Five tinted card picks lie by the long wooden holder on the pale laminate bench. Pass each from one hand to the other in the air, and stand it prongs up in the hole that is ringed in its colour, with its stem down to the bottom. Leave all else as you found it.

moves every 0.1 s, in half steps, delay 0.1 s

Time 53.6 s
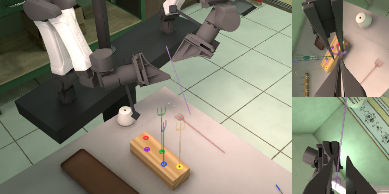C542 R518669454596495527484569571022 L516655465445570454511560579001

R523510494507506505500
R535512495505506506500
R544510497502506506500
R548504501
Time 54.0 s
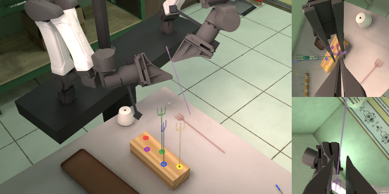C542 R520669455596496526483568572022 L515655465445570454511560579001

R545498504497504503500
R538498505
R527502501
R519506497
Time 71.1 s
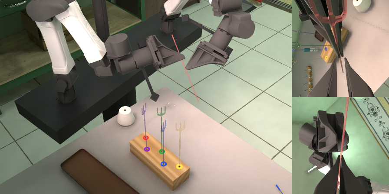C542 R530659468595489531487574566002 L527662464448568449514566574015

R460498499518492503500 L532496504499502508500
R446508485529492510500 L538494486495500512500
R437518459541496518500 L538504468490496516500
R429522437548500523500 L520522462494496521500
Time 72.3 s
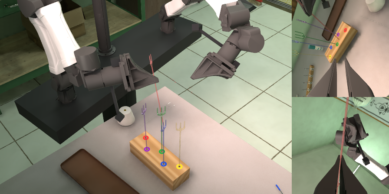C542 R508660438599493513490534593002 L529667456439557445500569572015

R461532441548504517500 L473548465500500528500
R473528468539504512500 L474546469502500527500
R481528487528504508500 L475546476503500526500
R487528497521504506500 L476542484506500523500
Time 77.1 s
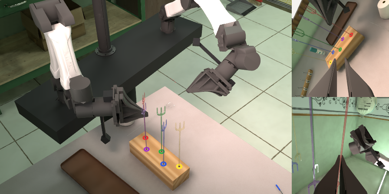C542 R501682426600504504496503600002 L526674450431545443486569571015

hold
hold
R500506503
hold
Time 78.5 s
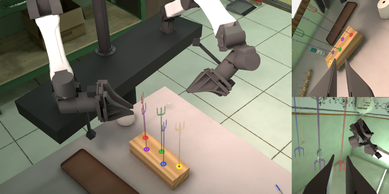C542 R489675425600503504496501600022 L526674450431545443486569571015

R459414498497496497500
R469436500500496497500
R478458502504496499500
R487478506507496499500
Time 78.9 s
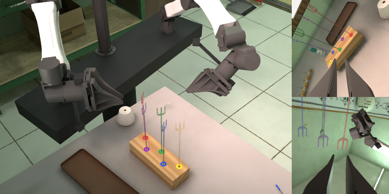C542 R483663424600501504496507600022 L526674450431545443486569571015

hold
hold
hold
hold
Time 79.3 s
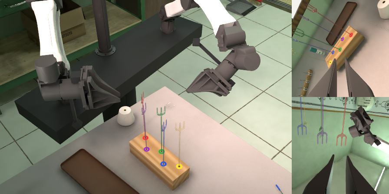C542 R482662425600501504496503600022 L526674450431545443486569571015

hold
hold
hold
hold
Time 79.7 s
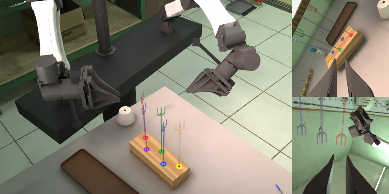C542 R482662425600501505495503600022 L526674450431545443486569571015

hold
hold
hold
hold
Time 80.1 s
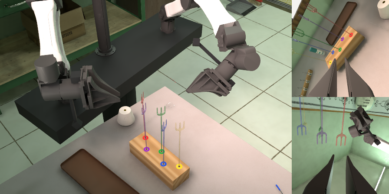C542 R482662425600501505495503600022 L526674450431545443486569571015

done
